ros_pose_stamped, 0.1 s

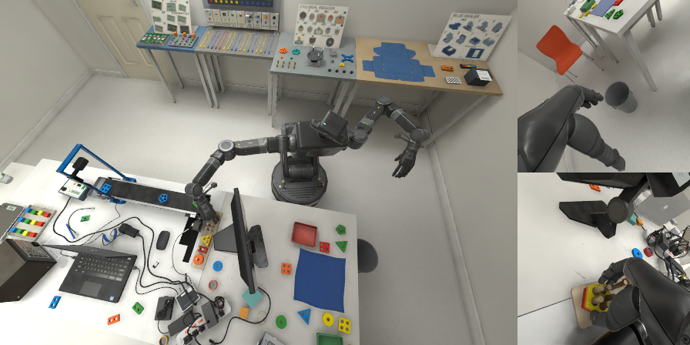R 468 -649 45, 0 0 -100, 88 48 0, 46, tips 15 16 125, 24 77 126, 6 78 126, -10 43 56, -22 42 51. L 247 471 74, 1 0 -100, -91 42 0, 96, tips 15 12 123, 21 -106 124, 4 -106 125, -13 -107 122, -28 -104 102. Base. Camera 800 -370 1163, -47 0 -88, 6 100 -3
right_pose: {position: {x: 0.4679, y: -0.6493, z: 0.0454}, orientation: {x: -0.510, y: -0.860, z: 0.002, w: 0.002}}
right_gripper: {position: 0.0465}
right_thumb: {thumb_x: 0.0146, thumb_y: 0.0158, thumb_z: 0.1245}
right_index: {index_x: 0.0237, index_y: 0.0771, index_z: 0.1256}
right_middle: {middle_x: 0.0057, middle_y: 0.0776, middle_z: 0.1256}
right_ring: {ring_x: -0.0098, ring_y: 0.0432, ring_z: 0.0557}
right_little: {little_x: -0.0217, little_y: 0.0416, little_z: 0.0509}
left_pose: {position: {x: 0.2467, y: 0.4711, z: 0.0736}, orientation: {x: -0.537, y: 0.843, z: -0.001, w: 0.003}}
left_gripper: {position: 0.0960}
left_thumb: {thumb_x: 0.0150, thumb_y: 0.0120, thumb_z: 0.1231}
left_index: {index_x: 0.0211, index_y: -0.1057, index_z: 0.1242}
left_middle: {middle_x: 0.0040, middle_y: -0.1062, middle_z: 0.1253}
left_ring: {ring_x: -0.0125, ring_y: -0.1069, ring_z: 0.1215}
left_little: {little_x: -0.0281, little_y: -0.1044, little_z: 0.1022}
base: {forward: 0.0000, left: 0.0000, turn_left: 0.000}

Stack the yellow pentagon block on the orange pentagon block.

right_pose: {position: {x: 0.4679, y: -0.6493, z: 0.0453}, orientation: {x: -0.510, y: -0.860, z: 0.002, w: 0.002}}
right_gripper: {position: 0.0489}
right_thumb: {thumb_x: 0.0146, thumb_y: 0.0148, thumb_z: 0.1245}
right_index: {index_x: 0.0236, index_y: 0.0786, index_z: 0.1255}
right_middle: {middle_x: 0.0057, middle_y: 0.0796, middle_z: 0.1256}
right_ring: {ring_x: -0.0099, ring_y: 0.0435, ring_z: 0.0555}
right_little: {little_x: -0.0210, little_y: 0.0408, little_z: 0.0517}
left_pose: {position: {x: 0.2469, y: 0.4711, z: 0.0735}, orientation: {x: -0.537, y: 0.843, z: -0.001, w: 0.003}}
base: {forward: -0.0001, left: -0.0001, turn_left: 0.000}
